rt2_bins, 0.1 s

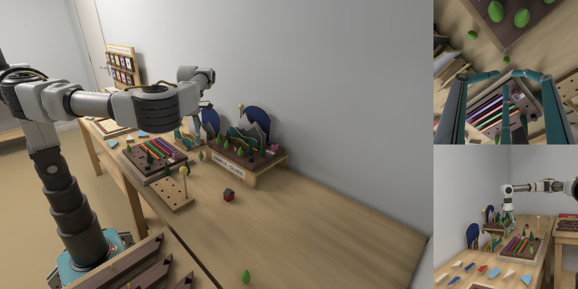R 502 -274 88, -1 1 -100, -93 -37 0, 34, tips 0 -24 200, 20 12 200, -20 12 199. Base. Camera 31 -996 554, 56 67 -48, 76 -65 -2

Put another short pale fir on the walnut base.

0 131 125 124 128 127 130 205 128 128 128 128 128 128 128 128 128 128 128 128
